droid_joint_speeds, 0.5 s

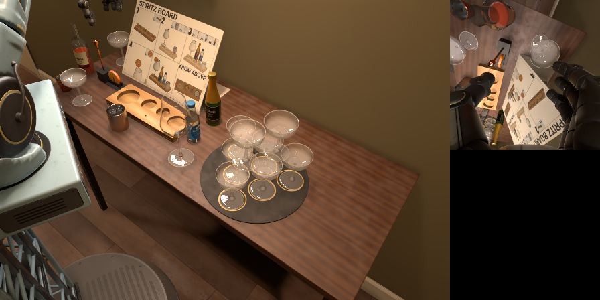R joints -59 54 16 68 -22 67 39, 403 746 245, 8 -12 -99, 76 65 -2, 111, tips 0 -68 176, 30 56 178, 0 66 178, -30 56 178. Torso joints 606. Base. Camera 223 -586 832, 32 61 -72, 89 -46 0

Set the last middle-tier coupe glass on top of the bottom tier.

[-0.05, 0.38, -0.09, -0.43, 0.01, 0.06, 0.11, 0.27, 0.000, 0.000, 0.000, 0.000, 0.000, 0.000, 0.000, 0.000, 0.000, 0.000, 0.000, 0.000, 0.001, 0.000, 0.000, 0.000]
